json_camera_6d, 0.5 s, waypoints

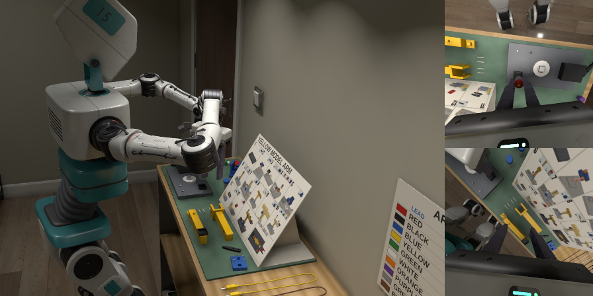R -40 82 1545, -3 91 41, 84 24 -48, 62. L -78 97 1789, -3 91 40, -53 -36 77, 23. Base. Camera 1706, 3 -91 -40
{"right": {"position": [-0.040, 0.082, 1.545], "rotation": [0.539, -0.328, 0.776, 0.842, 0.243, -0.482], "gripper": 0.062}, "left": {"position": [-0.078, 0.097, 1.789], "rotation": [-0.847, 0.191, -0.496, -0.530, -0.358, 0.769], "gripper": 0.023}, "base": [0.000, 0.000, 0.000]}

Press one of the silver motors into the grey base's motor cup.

{"right": {"position": [-0.040, 0.082, 1.545], "rotation": [0.539, -0.328, 0.776, 0.842, 0.243, -0.482], "gripper": 0.062}, "left": {"position": [-0.077, 0.118, 1.793], "rotation": [-0.848, 0.193, -0.494, -0.530, -0.353, 0.771], "gripper": 0.012}, "base": [0.000, 0.000, 0.000]}
